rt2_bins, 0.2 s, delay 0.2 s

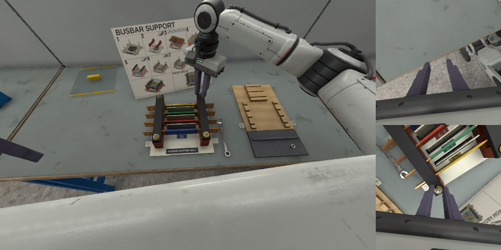R 525 -117 82, 0 0 -100, 73 68 0, 22. L 310 390 141, 0 0 -100, -39 -92 0, 41. Base. Camera 138 -10 469, 52 -7 -85, -14 -99 0

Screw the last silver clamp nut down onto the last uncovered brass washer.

0 120 118 142 128 128 150 211 128 128 128 128 128 128 174 128 128 128
